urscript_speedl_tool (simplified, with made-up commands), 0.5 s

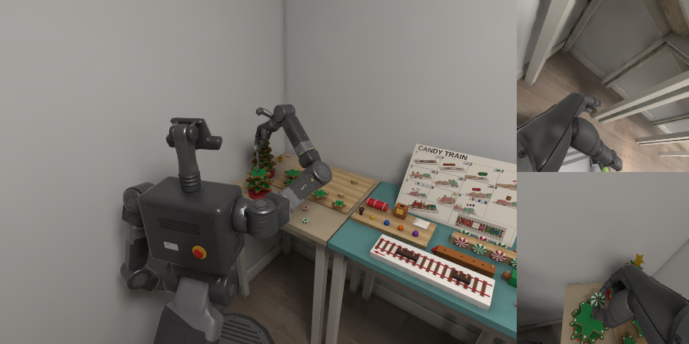R -34 548 1236, -38 91 -13, -33 0 95, 15, tips 15 24 124, 15 65 125, 7 45 64, -10 42 57, -21 41 52. L -187 1177 908, 85 22 -48, -39 -33 -86, 96, tips 15 12 123, 21 -106 124, 4 -106 125, -13 -107 122, -28 -104 102. Base. Camera 1670, -3 49 87, 100 6 0

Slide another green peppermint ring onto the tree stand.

right: speedl(in_tool([-0.015, 0.003, 0.030, 0.00, 0.00, 0.00]), a=5)
right: rq_move(254)
right: set_thumb([0.000, 0.000, 0.000])
right: set_index([0.000, 0.000, 0.000])
right: set_middle([0.000, 0.000, 0.000])
right: set_ring([0.000, 0.000, 0.000])
right: set_little([0.000, 0.000, 0.000])
left: speedl(in_tool([0.000, 0.000, 0.000, 0.00, 0.00, 0.00]), a=5)
left: rq_move(0)
left: set_thumb([0.000, 0.000, 0.000])
left: set_index([0.000, 0.000, 0.000])
left: set_middle([0.000, 0.000, 0.000])
left: set_ring([0.000, 0.000, 0.000])
left: set_little([0.000, 0.000, 0.000])
set_base([0.000, 0.000, 0.000])
